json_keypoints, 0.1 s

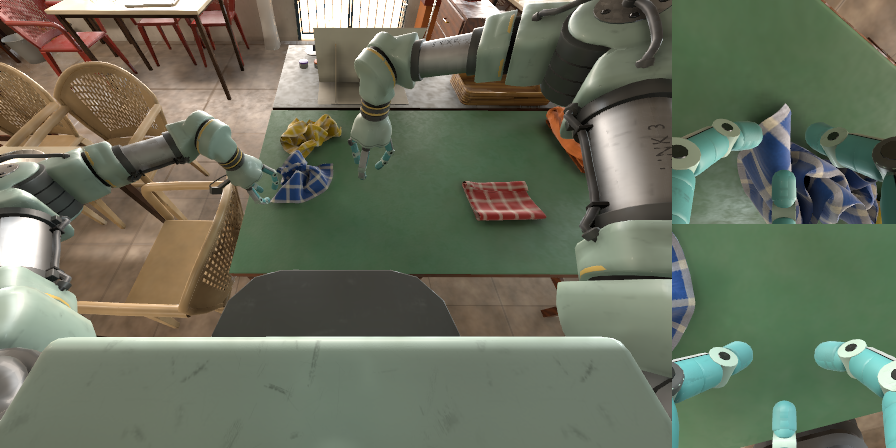R 542 -81 960, 0 -1 -100, -76 -65 1, 49, tips 0 -33 147, 28 16 147, -28 16 147. L 538 212 861, 17 -24 -96, 44 89 -14, 35, tips 0 26 147, 23 -13 147, -22 -13 147. Base. Head 0 58. Camera 96 1 1388, 53 0 -85, 0 -100 0
{"right": {"points": [542.2, -80.1, 1080.0, 568.4, -58.8, 959.8, 515.7, -103.4, 960.2], "thumb": [0.0, -32.8, 146.7], "index": [28.0, 16.4, 147.0], "middle": [-27.8, 16.5, 147.1]}, "left": {"points": [517.8, 240.6, 975.6, 550.2, 236.3, 856.9, 526.0, 187.3, 864.9], "thumb": [0.0, 25.6, 146.5], "index": [22.5, -12.7, 147.0], "middle": [-22.0, -12.8, 146.9]}, "base": [0.0, 0.0, 0.000], "head": [-0.001, 1.012]}

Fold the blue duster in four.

{"right": {"points": [542.2, -80.0, 1080.0, 568.5, -58.6, 959.8, 515.7, -103.3, 960.2], "thumb": [0.0, -32.0, 146.6], "index": [28.0, 16.6, 146.9], "middle": [-27.8, 16.1, 147.0]}, "left": {"points": [513.5, 245.8, 951.4, 551.0, 234.3, 834.6, 526.4, 185.7, 844.6], "thumb": [0.0, 25.8, 146.6], "index": [22.5, -12.5, 147.1], "middle": [-21.7, -12.8, 147.0]}, "base": [0.0, -0.2, 0.000], "head": [-0.003, 1.010]}
